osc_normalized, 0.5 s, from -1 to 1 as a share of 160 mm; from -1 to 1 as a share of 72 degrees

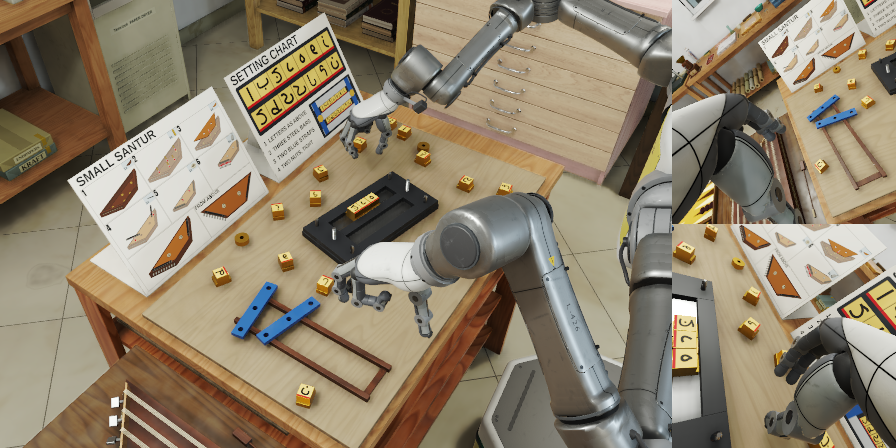R 704 -6 922, -1 -1 -100, 84 55 -1, 40, tips 14 23 134, 25 79 135, 7 79 135, -11 43 71. L 380 557 1154, 0 0 -100, -100 0 0, 104, tips 9 10 133, 26 -112 135, 6 -113 135, -11 -43 72. Base. Camera 164 1063 1843, 36 -62 -70, -86 -50 0

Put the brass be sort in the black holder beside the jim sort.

[0.252, -0.332, 0.005, -0.002, -0.006, 0.409, 0.22, 0.000, 0.000, 0.000, 0.000, 0.000, 0.000, 0.000, 0.000, 0.000, 0.000, 0.000, 0.000, 0.000, 0.003, -0.001, 0.000, 0.000, 0.000, -1.00, 0.000, 0.000, 0.000, 0.000, 0.000, 0.000, 0.000, 0.000, 0.000, 0.000, 0.000, 0.000, 0.000, 0.000, 0.000]
